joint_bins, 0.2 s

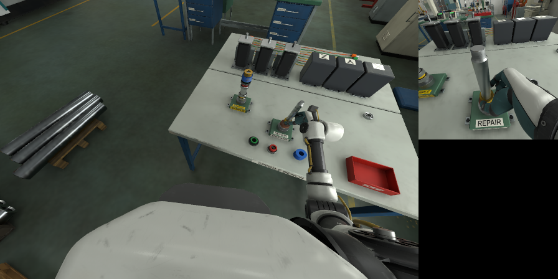R joints 13 27 88 34 -49 46, 571 -366 106, 37 53 -77, 82 -58 0, 18, tips 15 23 124, 15 70 125, 7 44 64, -10 41 57, -21 41 52. Torso joints 462. Base. Camera 57 3 698, 50 6 -86, 11 -99 0

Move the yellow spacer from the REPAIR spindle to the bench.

128 130 132 128 124 131 9 128 128 128 128 128 128 128 129 128 127 129 127 128 128 128 128 128 128 128
